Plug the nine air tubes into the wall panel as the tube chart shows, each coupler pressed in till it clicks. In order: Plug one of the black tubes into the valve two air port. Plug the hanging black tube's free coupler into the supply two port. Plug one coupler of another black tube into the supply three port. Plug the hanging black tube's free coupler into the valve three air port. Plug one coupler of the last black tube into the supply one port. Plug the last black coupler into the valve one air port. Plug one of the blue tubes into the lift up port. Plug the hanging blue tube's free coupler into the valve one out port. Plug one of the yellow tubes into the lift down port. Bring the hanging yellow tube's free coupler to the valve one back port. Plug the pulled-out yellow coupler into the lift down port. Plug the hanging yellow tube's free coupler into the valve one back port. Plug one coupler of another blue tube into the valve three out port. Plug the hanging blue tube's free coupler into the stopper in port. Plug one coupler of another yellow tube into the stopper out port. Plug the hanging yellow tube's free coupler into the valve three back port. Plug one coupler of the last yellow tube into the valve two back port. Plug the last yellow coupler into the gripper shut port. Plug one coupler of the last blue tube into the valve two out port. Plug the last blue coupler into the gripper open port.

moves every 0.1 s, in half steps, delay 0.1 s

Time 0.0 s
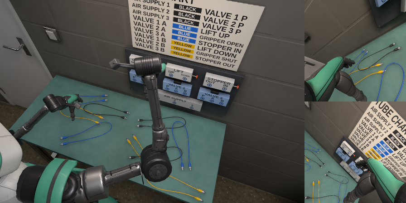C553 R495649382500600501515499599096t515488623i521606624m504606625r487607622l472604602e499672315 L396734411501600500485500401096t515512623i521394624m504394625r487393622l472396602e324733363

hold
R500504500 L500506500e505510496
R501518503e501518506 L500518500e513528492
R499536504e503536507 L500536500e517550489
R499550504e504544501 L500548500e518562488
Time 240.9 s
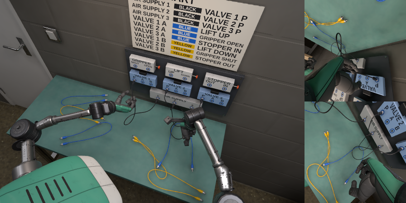C553 R535728360503587451500549587012t517528606i517567608m506543574r490540566l479539559e559692283 L469715417545499589447419526029t515475624i524431626m506431625r490459565l478461560e356709364

R516512479492536490500 L543478416501526498500
R518512480490536489500 L543480416500526500500
R518514480490536489500e501494496 L542482417502526501500m501501500e510496507
R518514480493536488500 L539482425503526499500e517486506
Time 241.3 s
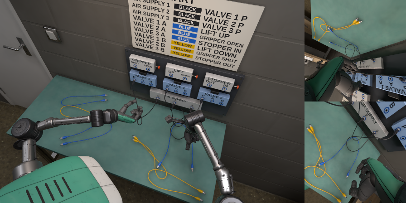C553 R538730355495584447527553581012t517528606i517567608m506543574r490540566l479539559e559692282 L479711398562498579452420536029t515475624i524431626m506431625r490459565l478461560e359708365

R516514479495536490500 L534484434501522498500
R512520482500534488500 L521490457500514500500m499499501
R511524483509534487500
R508528484512534486500
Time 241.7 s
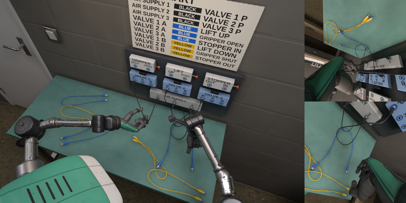C553 R542734351487583446552552568012t517528606i517567608m506543574r490540566l479539559e560693280 L486709385572497569458419541028t515475624i524431626m507432625r490459565l478461560e362706366

R507530486513532487500 L498498499498500499500
R507532490514532485500 L499500502m499500499
R507532490514532485500e507508478
R506532487514532485500e505504482
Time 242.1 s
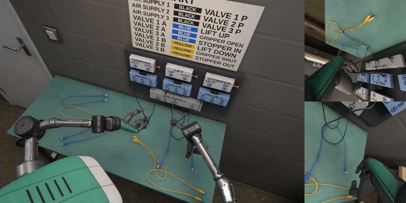C553 R543741349484590458572539557012t517528606i517567608m506543574r490540566l479539559e562695274 L486708384573498568458419542028t515475624i524431626m506431626r490459566l478461560e362706366

R506530487516532487500
R506530487516532487500
R506532487514534485500 Lm501500500
R504532486514534485500
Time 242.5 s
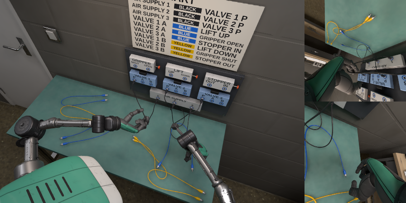C553 R545748347485595473587525541012t517528606i517567608m506543574r490540566l479539559e563697270 L486708384573498568458419542028t515475624i524431626m506431625r490459565l478461560e362706366

R505532489514532485500
R506532487514532485500
R506530487516532487500
R503532488516532487500
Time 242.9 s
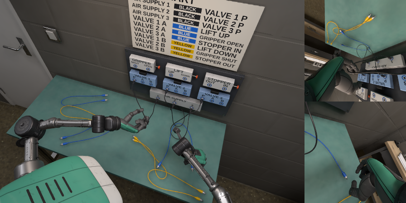C553 R546755345491599486597512520012t517528606i517567608m506543574r490540566l479539559e563700269 L486708384573498568458419542028t515475624i524431626m507431625r490459565l478461560e362706366

R505530489513532487500
R504524491509526489500
R502516494507518493500
R501510496505510496500
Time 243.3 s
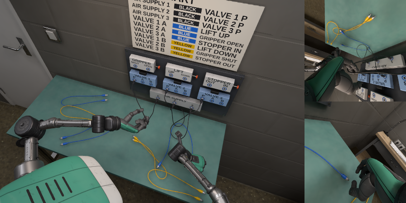C553 R547761343498600497600502499012t517528606i517567608m506543574r490540566l479539559e563702270 L486708384573498568458419542028t515475624i524431626m507431625r490459565l478461560e362706366

R501504498504506498500 Lm499500500
R500502500501502498500
hold
hold
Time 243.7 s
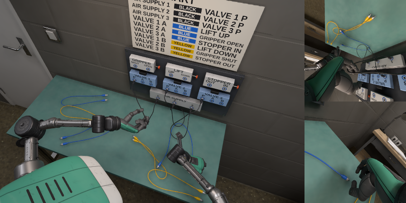C553 R548763343500600500600500494012t517528606i517567608m506543574r490540566l479539559e563703271 L486708384573498568458419542029t515475624i524431626m506431625r490459565l478461560e362706366

hold
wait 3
R503536502500504500500e499502509 Lm501500500
R507570507500508500500e497510522
R506564506
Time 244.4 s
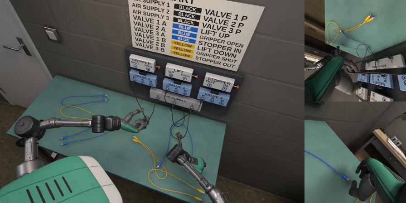C553 R548766343500600500600500493012t517528606i517567608m506543574r490540566l479539559e563703272 L486708384573498568458419542029t515475624i524431626m506431625r490459565l478461560e362706366

R503538502
R500520500
R499516497
R498508499 Lm499500500
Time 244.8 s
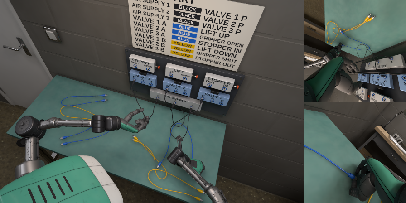C553 R549776344500600500600500490012t517528606i517567608m506543574r490540566l479539559e563705275 L486708384573498568458419542029t515475624i524431626m507431625r490459565l478461560e362706366

hold
Ri500500501
hold
Rt500502500i500498501
Rt500505501i500496501
Rt500504500 Lm500501500
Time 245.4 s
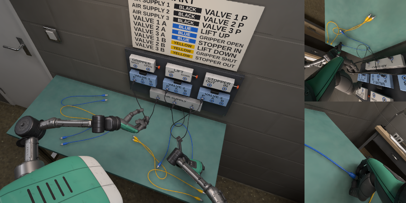C553 R549777344500600500600500490012t517528606i517566607m506543574r490540566l479539559e563706275 L486708384573498568458419542029t515475624i524431626m506431625r490459565l478461560e362706366

Rt500503500i500496500
Ri500495500
Rt500502500
Rt500502500i500496501
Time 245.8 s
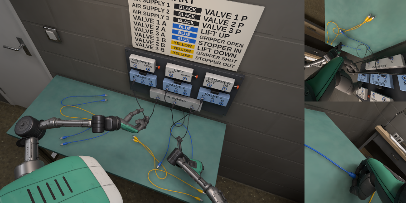C553 R549777344500600500600500490005t517533606i518561607m506543574r490540566l479539559e563706275 L486708384573498568458419542028t515475624i524431626m506432625r490459565l478461560e362706366

Rt500503500i500496501
Rt500500499i500499499 Lm500499500
Rt501504497i501496497m500500497r500500497l500500498
Rt502507495i502493495
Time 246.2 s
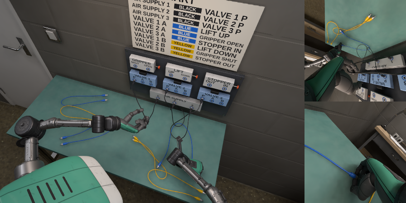C553 R549777344500600500600500490002t517534607i518558608m506543574r490540566l479539559e563706275 L486708384573498568458419542028t515475624i524431626m506432625r490459565l478461560e362706366

Rt501508496i501493497m500500497r500500497l501500497 Lm500500499
Ri501492497m500500497r500500497
Rm500500497l501501498 Li499497500m498503501
Rt501508497m500500497r500500497l500500498 Li499494501m499506498
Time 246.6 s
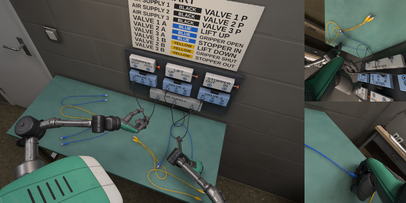C553 R548777344500600500600500490001t518535605i519557606m506543570r490540562l479539556e563706275 L486708384573498569458419542029t515475624i524431626m506431625r490459565l478461560e362706366

Rm500500497l500500498 Li499494501m499506498
Rm500500497r500501497l500500498 Li498494501m500506498
Li498494500m500505498
Rm500500497r500501497l500501498 Lm500505498
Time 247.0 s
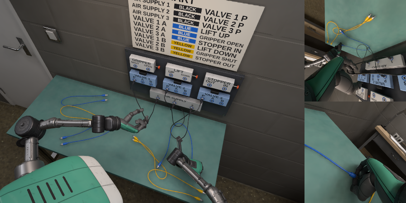C553 R548777344500600500600500490001t517535605i519557606m506544566r490540559l479540554e563706275 L486708384573498568458419542029t515475624i522425627m505438623r490459565l478461560e362706366

Li500496500m500505497
Li500495500m500505497
Rm500501499r500501499l500501499 Lm500505497
Li500496499m500505497
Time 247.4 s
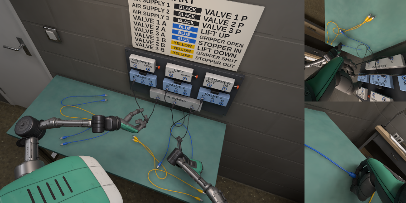C553 R548777344500600500600500490001t517535606i519557606m507544564r490541557l478541552e563706275 L486708384573498568458419542029t515475624i521419627m505444620r490459565l478461560e362706366

Li500496499m500505497
Li500496499m500505497
Li500495500m500505497
Li500495500m500505497
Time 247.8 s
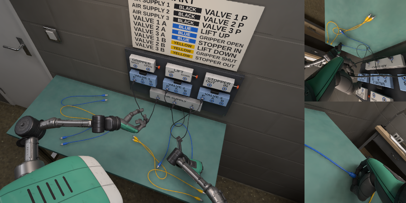C553 R548777344500600500600500490001t517535606i519557606m506545563r490542556l478542551e563706275 L486708384573498568458419542028t515475624i521414626m505450617r490459565l478461560e362706366

Lm500505497
Lm500505496
hold
Lm500504496
Lm499504496
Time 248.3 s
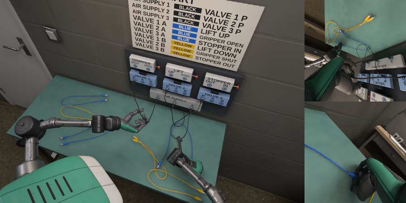C553 R548777344500600500600500490001t517535606i519557606m506545563r490542556l478542551e563706275 L486708384573498569458419542027t515475624i521411626m506454613r490459565l478461560e362706366

L498498499497498501500t500509500i503513499m501469512
L493498503491492506500t500514500i504508499m500450513
L487496508483484511500t500518500i503500499m502449509
L485496512479480515500t500518500i501486500m501453495
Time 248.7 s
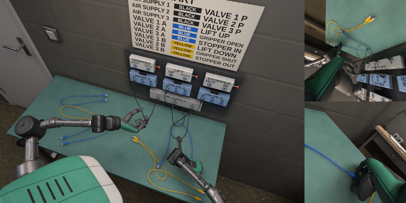C553 R548777344500600500600500490001t517535606i519557607m506545563r490542556l478542551e563706275 L485708385571501570459420543043t515482624i523421625m507428624r490459565l478461560e363706367

L485498512475478517500t500513500i500485500m501468492
L484496513473476516500i499489500
L484496513473476516500m498494498
L484496513473476516500i499499500m498502501
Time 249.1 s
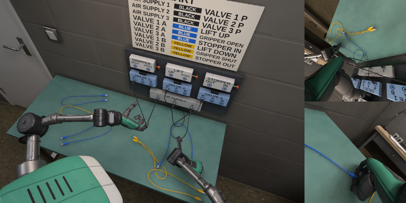C553 R548777344500600500600500490001t517535606i519557606m506545563r490542556l478542551e563706275 L481709389558521579460423550091t515500624i524404625m508383620r490459565l478461560e367701368

L484496513475476517500i500502500m498508503
L485498516475476517500i500503500m499518505
L481490511476478515500m500519504
L473468494481484511500m500514502e510466495
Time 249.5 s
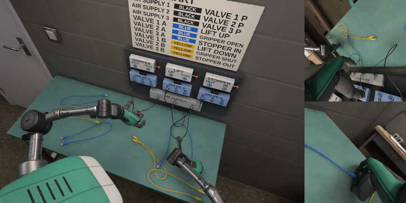C553 R548777344500600500600500490001t517535606i519557606m506545563r490542556l478542551e563706275 L477709392540542582460428557088t515501624i524404625m506391623r490459565l478461560e373696368

L466446475488490507500m500507501
L463434462495494504500
L467438459
L473448468
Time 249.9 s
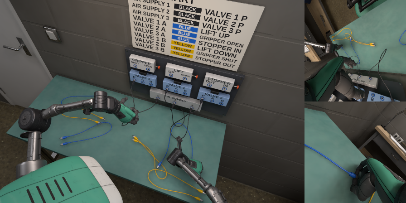C553 R548777344500600500600500490001t517535606i519557607m506545563r490542556l478542551e563705275 L470700388530552580459431560081t515501624i524405625m506405625r490459566l478461560e373689367

L481464478
L490482489
hold
hold
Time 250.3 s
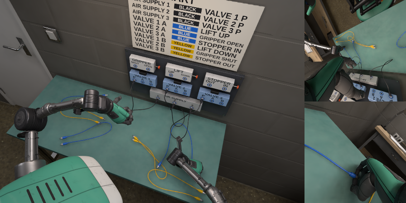C553 R548777344500600500600500490001t517535606i519557607m506545563r490542556l478542551e563705275 L466692382530552580459431560081t515501624i524405625m506405625r490459566l478461560e372686366

hold
hold
hold
hold
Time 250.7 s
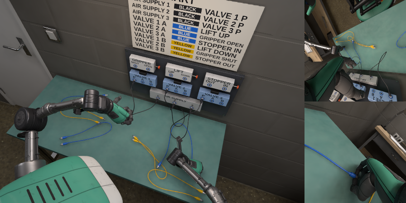C553 R548777344500600500600500490001t517535606i519557607m506545563r490542556l478542551e563705275 L466692383529552580459431560081t515501624i524405625m506405625r490459566l478461560e372686366

hold
hold
hold
hold
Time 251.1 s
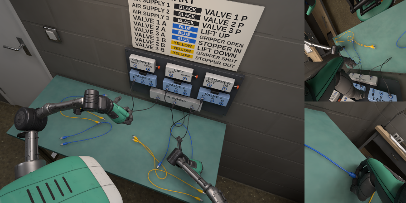C553 R548777344500600500600500490001t517535606i519557607m506545563r490542556l478542551e563705275 L466692383529552580459431560081t515501624i524405625m506405625r490459566l478461560e372686366

hold
hold
hold
hold
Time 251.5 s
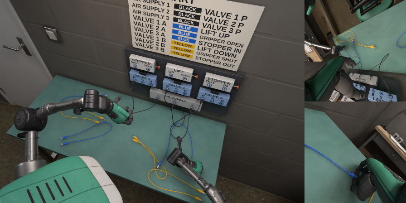C553 R548777344500600500600500490001t517535606i519557607m506545563r490542556l478542551e563705275 L466692383529552580459431560081t515501624i524405625m506405625r490459566l478461560e372686366

hold
hold
hold
hold
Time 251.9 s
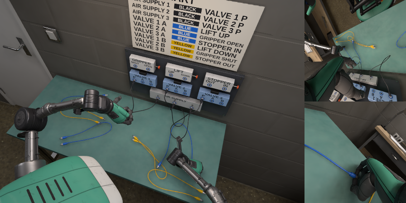C553 R548777344500600500600500490001t517535606i519557607m506545563r490542556l478542551e563705275 L466692383529552580459431560081t515501624i524405625m506405625r490459566l478461560e372686366

hold
hold
hold
hold
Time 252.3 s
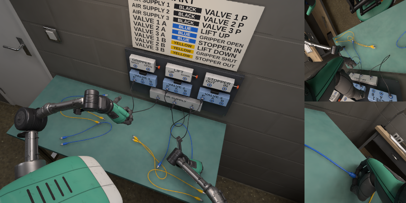C553 R548777344500600500600500490001t517535606i519557607m506545563r490542556l478542551e563705275 L466692383529552580459431560081t515501624i524405625m506405625r490459566l478461560e372686366

hold
hold
hold
hold
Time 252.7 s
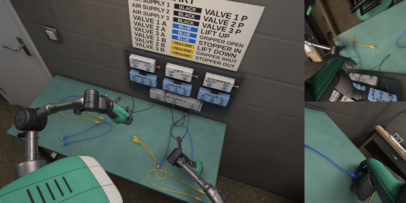C553 R548777344500600500600500490001t517535606i519557607m506545563r490542556l478542551e563705275 L466692383529552580459431560081t515501624i524405625m506405625r490459566l478461560e372686366

hold
hold
hold
hold
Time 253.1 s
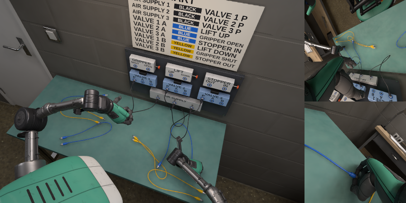C553 R548777344500600500600500490001t517535606i519557607m506545563r490542556l478542551e563705275 L466692383529552580459431560081t515501624i524405625m506405625r490459566l478461560e372686366

R500496500 L489508502508508495500t500497500i500504500m500503500
R500490500 L478518507514514490500t500491500i500510500m500509500
R500476500 L466524511519518486500t500488500i500513500m500512500
R500462500 L462528514521520485500t500489500i500513500m500512500
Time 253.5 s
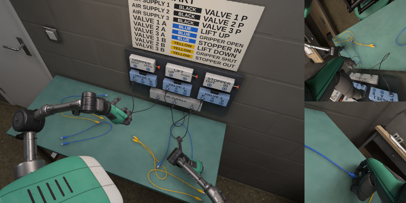C553 R549776344500600500600500490001t518535606i519557607m506545563r490542556l478542551e563705275 L464694383535547581460429558073t515498624i523410625m506409625r490459566l478461560e367689365

R500442500 L461532513524522485500t500489500i500512500m500512500
R500426500 L464532512524522485500t500490500i500512500m500512500
R507420500498492492500 L464532512524522485500t500491500i500505500m500511500e416540453
R513420499495480482500 L462530514524522485500t500492500i500505500m500505500
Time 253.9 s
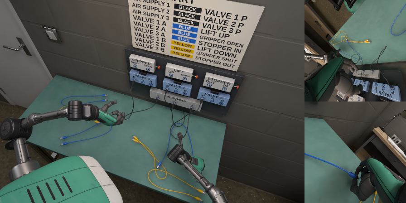C553 R549765344500600500600500490001t518535606i519557607m506545563r490542556l478542551e563703272 L457699386552528581460425552042t515483625i524426625m506425626r490459566l478461560e350700360

R516418498494474477500 L461530513524522485500t500497500m500503500
R517416497493474474500e500476486 L462532514523522486500i501500500
R517414497493474474500e499476483 L465530513520520487500t500496499i500502500m500503499
R518416498493472474500e500480478 L471526512519518489500t500498500i500501500m501500500
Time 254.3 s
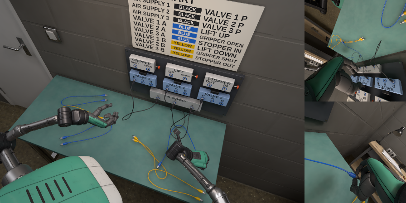C553 R552747343516599497599485507001t517535606i519557607m506545563r490542556l478542551e563698269 L449705389567508574459421545031t515477625i524431625m506431626r490459566l478461560e333707347

R527424496492472476500 L483516508512512493500t500496500i499502500m500501500
R538432494494474477500 L493504503504504498500t500500501i500499500m500499500
R556444491495474475500 Li500499500
R567454489495472475500 Lt500501500
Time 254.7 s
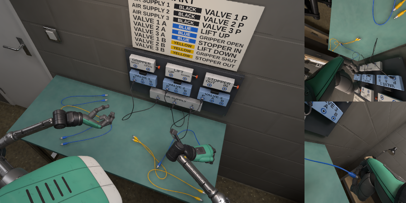C553 R559730342534594497591468528001t518535606i519557607m506545563r490542556l478542551e563696263 L446708390573497568458419542027t515474625i523432625m506432625r490459566l478461560e326708339

R564456489495472475500
R553448492493472474500 Li500501500
R528434497493472474500
R506422502495474475500
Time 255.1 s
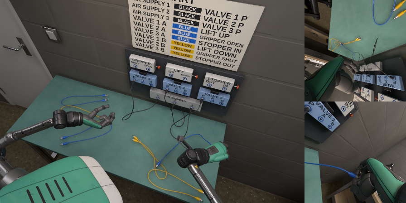C553 R571721340549587501578456545001t517535606i519557607m506545563r490542556l478542551e563701250 L446708390573497568458419542028t515475625i524431625m506431625r490459566l478461560e326708339

R495416504495474475500
R491414503495472475500
R491412503495472475500
R491414503495472475500
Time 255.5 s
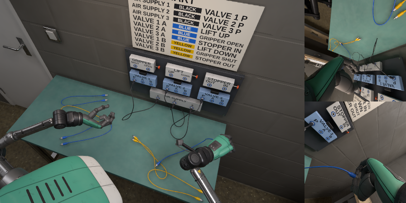C553 R573701341565576509555445563001t517535606i519557607m506545563r490542556l478542551e563702246 L446708390573497568458419542028t515475625i524432625m506431625r490459566l478461560e326708339

R492414505495472475500
R492414505495472475500
R491412503495474475500
R492412502495474475500
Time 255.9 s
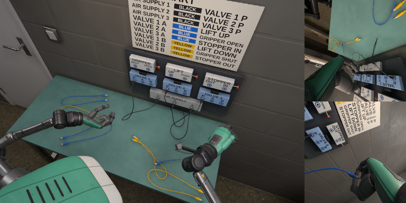C553 R572682342575563520531441574001t517535606i519557607m506545563r490542556l478542551e562701244 L446708390573497568458419542028t515475625i524432625m506431625r490459566l478461560e326708339

R494412501495472475500
R497414501495472475500
R498412499495472475500
R498412499495472475500
